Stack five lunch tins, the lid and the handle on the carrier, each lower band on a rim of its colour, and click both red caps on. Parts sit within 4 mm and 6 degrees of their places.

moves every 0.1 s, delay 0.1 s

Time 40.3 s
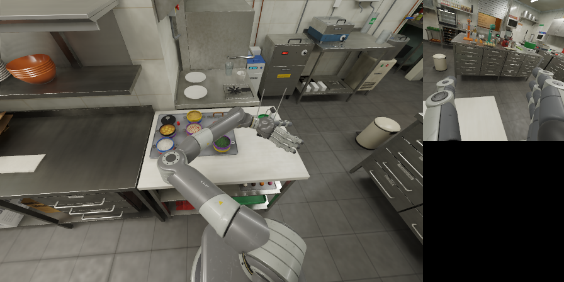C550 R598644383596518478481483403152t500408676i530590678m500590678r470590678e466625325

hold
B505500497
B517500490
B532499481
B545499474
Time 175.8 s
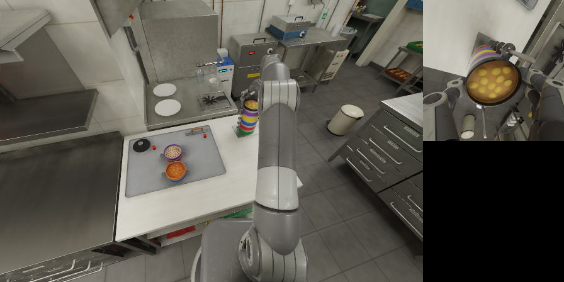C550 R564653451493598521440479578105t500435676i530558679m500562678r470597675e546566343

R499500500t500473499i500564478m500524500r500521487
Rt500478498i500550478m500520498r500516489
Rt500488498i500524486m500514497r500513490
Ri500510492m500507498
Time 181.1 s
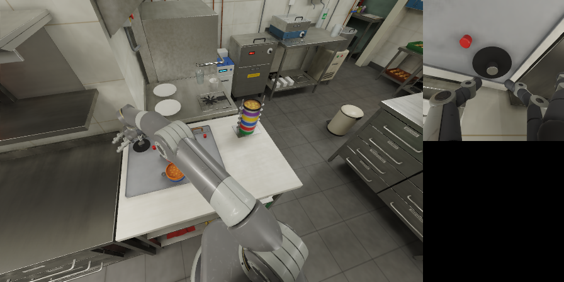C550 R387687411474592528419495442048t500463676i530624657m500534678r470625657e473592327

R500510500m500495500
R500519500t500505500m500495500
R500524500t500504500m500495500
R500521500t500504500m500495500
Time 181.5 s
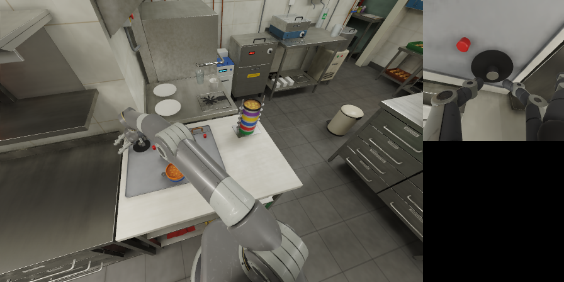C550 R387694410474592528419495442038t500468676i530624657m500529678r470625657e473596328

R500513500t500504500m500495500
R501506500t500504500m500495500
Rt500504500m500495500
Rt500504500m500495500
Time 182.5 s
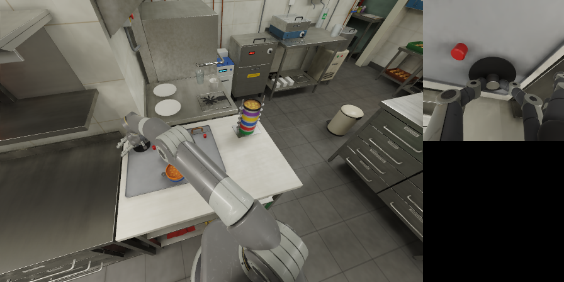C550 R387698411474592528419495442023t500474675i530619661m500520678r470619661e472598328

Ri500492506r500492506
Ri500492505r500492506
R500498500i500492505r500492505
R500493500i500492505r500492505
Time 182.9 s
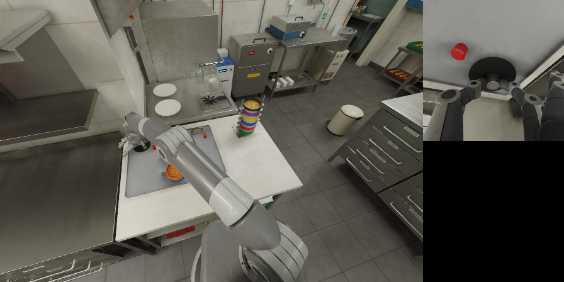C550 R387698411474592528419495442023t500475675i530610668m500520678r470611668e472598328

R500484500i500492505r500493504
R501471500i500492505r500492504
R505459500i500492504
R515455503500503500500i500494503r500494503
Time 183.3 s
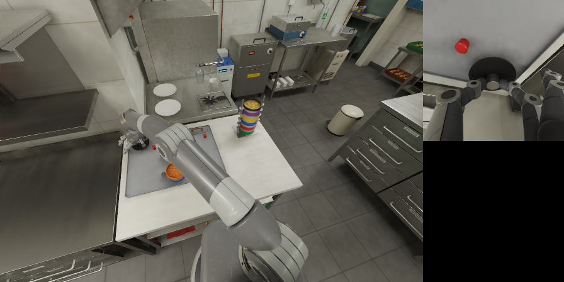C550 R387688411474592528419495442023t500475675i530601674m500520678r470602673e474590327

R526456506499505500500r500494502e513462493
R537465508499507500500i500497501r500495502e517461494
R545474509500508500500
R549480510500509499500
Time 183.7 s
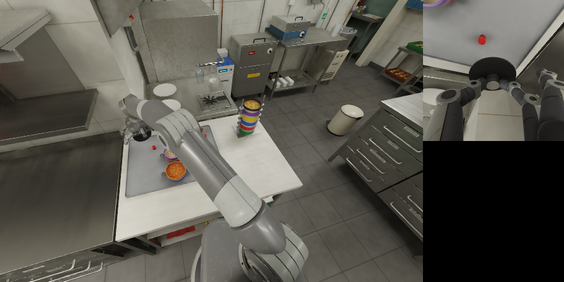C550 R400671414476592530414494449023t500475675i530595676m500520678r470595676e482572325

R550481511499510499500
R549481510499509500500
R550480511500509500500
R550480511500509499500
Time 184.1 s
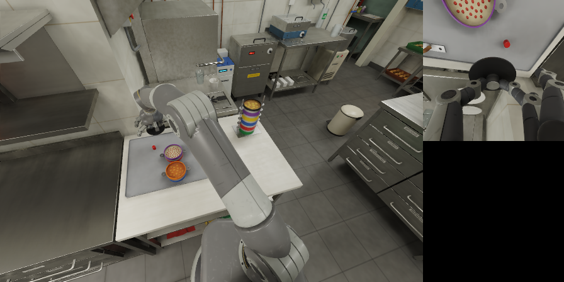C550 R422663419480592533408494461023t500475675i530594676m500520678r470594676e493559323

R549481510499509499500
R549481511499510499500
R550481511500510499500
R549481510500509500500
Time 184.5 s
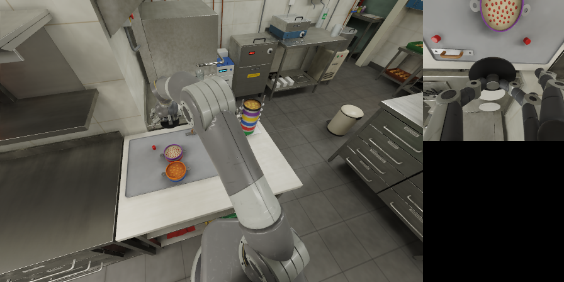C550 R445654424486592536403495475023t500475675i530594676m500520678r470594676e502551320

R549480511500509500500
R549480511500509499500e514489494
R549481511499509499500e513491495
R549481510499509500500
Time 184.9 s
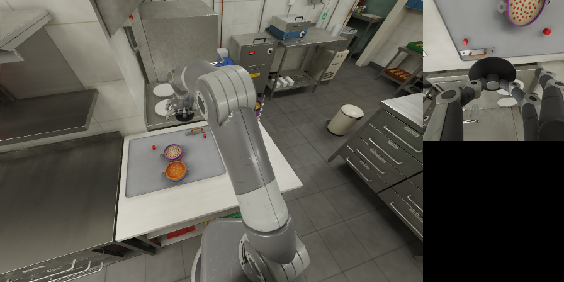C550 R466645429491592538401495489023t500475675i530594676m500520678r470594676e510545318

R549480511500510500500
R550481511500510499500
R548481511500509500500
R548481511500509500500
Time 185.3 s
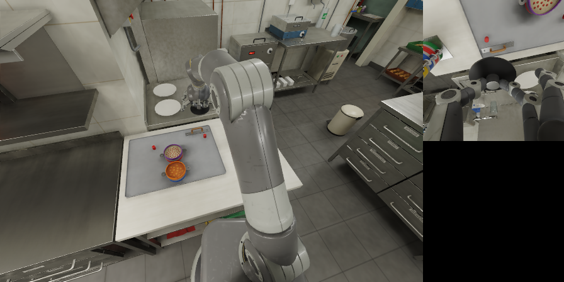C550 R489637434496592538400494503023t500475675i530594676m500520678r470594676e517542317

R550480512500509499500
R550482511500509499500
R550485511500509500500
R551488511500510500500
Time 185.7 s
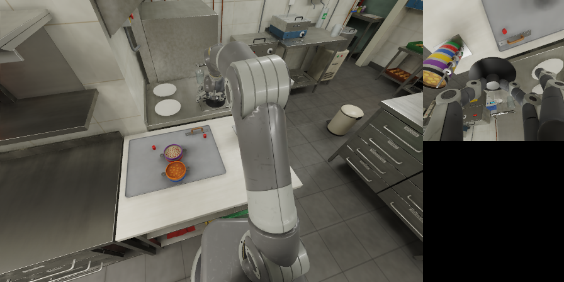C550 R511629439502592538402495517023t500475675i530594676m500520678r470594676e524540317

R552491512500510500500
R552495512500509500500
R553498512500509499500e510507511
R553499511500509499500e510509513
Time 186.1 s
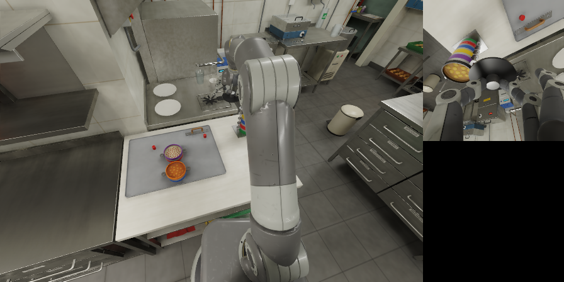C550 R535625444507592537405494532023t500475675i530594676m500520678r470594676e529543322

R550499511500509500500e513510514
R546499511501508500500
R539500509501506499500
R526500505
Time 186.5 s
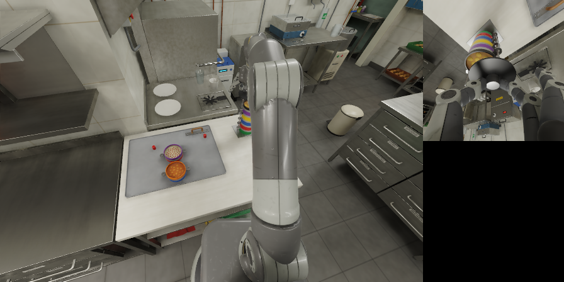C550 R556625449512592536410495543023t500475675i530594676m500520678r470594676e535547327

R515500503500501500500
R507499502
R504499501
hold
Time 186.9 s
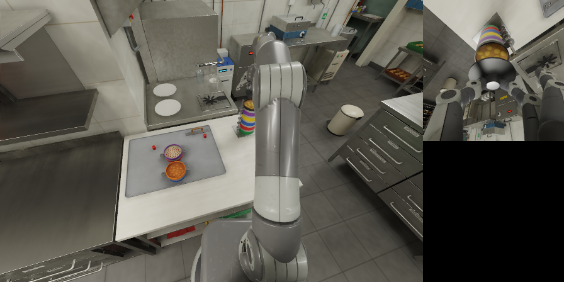C550 R563625450513592536411495545023t500475675i530594676m500520678r470594676e537549329

hold
hold
R500506500
R499514499
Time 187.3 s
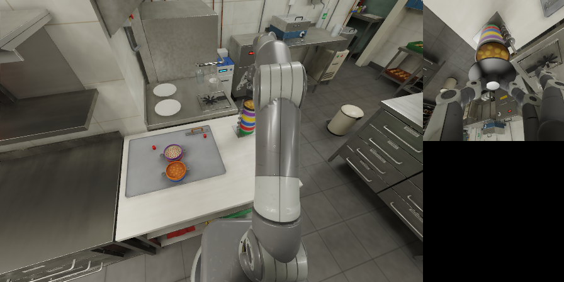C550 R563626451513592536411495545023t500475675i530594676m500520678r470594676e537549329

R499526499
R499533499
R500529500
R500521500
